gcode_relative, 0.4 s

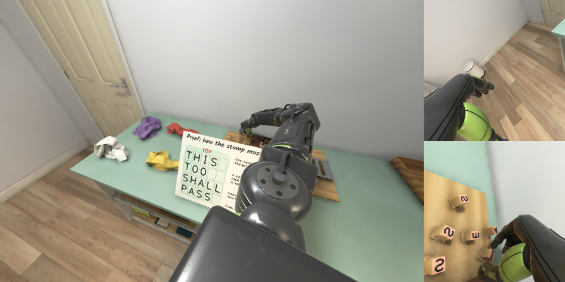R 228 -839 42, -18 -28 -94, 85 -52 -1, 13, tips 15 27 124, 15 67 125, 7 43 74, -10 40 66, -22 39 59. L 525 267 374, 0 0 -100, -100 0 0, 96, tips 15 12 123, 21 -106 124, 4 -106 125, -13 -107 122, -28 -104 102. Base. Head -60 40. Camera 64 -76 613, 38 -66 -65, -87 -50 0

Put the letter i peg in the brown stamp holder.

T1 G91 G1 X0.0 Y0.5 Z-0.6 A0.0 B0.0 C0.0 S8.8
T1 M100 (thumb) 0.8 5.1 0.0
T1 M100 (index) 0.9 -3.9 0.0
